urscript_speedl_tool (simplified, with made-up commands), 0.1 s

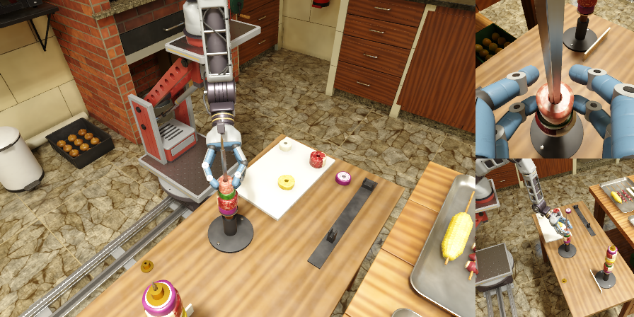R -55 595 559, 3 56 -83, -100 0 -3, 30, tips 19 -23 147, 18 23 147, -18 24 147, -18 -23 146. Base. Camera 826, -3 68 74, 100 4 0

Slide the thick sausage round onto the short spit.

speedl(in_tool([-0.015, -0.001, -0.046, 0.00, 0.00, 0.00]), a=5)
rq_move(166)
set_thumb([0.000, -0.034, 0.000])
set_index([0.000, 0.033, 0.000])
set_middle([0.000, 0.050, 0.000])
set_ring([0.000, -0.051, 0.010])
set_base([0.000, 0.000, 0.00])
